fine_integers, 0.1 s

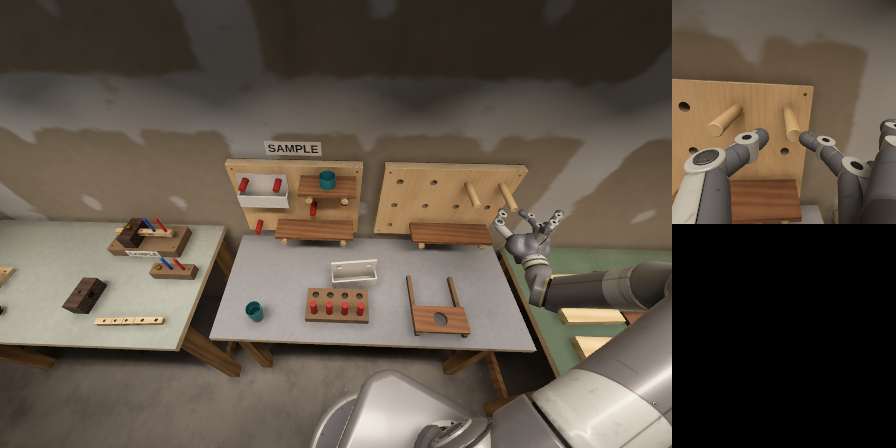R 794 -57 404, 93 38 1, 38 -93 0, 40, tips 0 -33 176, 30 122 159, 0 31 178, -30 121 161. Base. Head 28 50. Camera 8 192 1045, 57 30 -77, 47 -88 0
79379,-5745,40380,-19956,-3914,-20247,4042,0,-3275,17573,3034,12185,15941,0,3097,17778,-3034,12065,16062,0,0,0,4884,8739

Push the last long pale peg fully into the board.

79800,-4392,40368,-19931,-3933,-20235,4130,0,-3245,17527,3034,12434,15730,0,3092,17764,-3034,12565,15662,8,0,1,4882,8738
